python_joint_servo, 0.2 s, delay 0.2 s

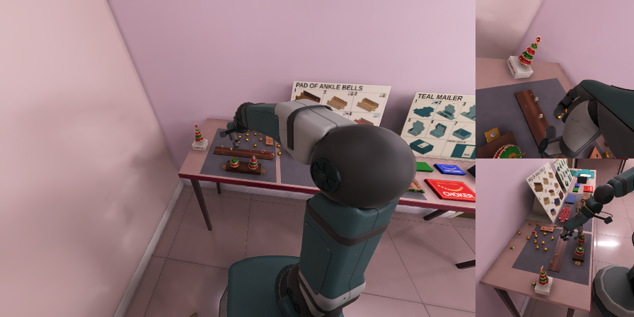R joints -19 10 105 27 0, 575 195 114, 2 1 -100, 94 33 2, 12, tips 17 28 107, 17 65 108, 6 44 74. Torso joints 476. Base. Camera 21 173 579, 70 0 -72, 0 -100 0
arm.servo_j([-0.335, 0.172, 1.838, 0.464, 0.002])
arm.gripper.move(0.012)
arm.move_thumb(0.017, 0.028, 0.107)
arm.move_index(0.017, 0.065, 0.108)
arm.move_middle(0.006, 0.044, 0.074)
torso.move(0.476)
base.move(0.000, 0.000, 0.000)

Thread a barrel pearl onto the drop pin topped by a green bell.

arm.servo_j([-0.313, 0.390, 1.733, 0.310, -0.001])
arm.gripper.move(0.010)
arm.move_thumb(0.017, 0.029, 0.106)
arm.move_index(0.018, 0.063, 0.108)
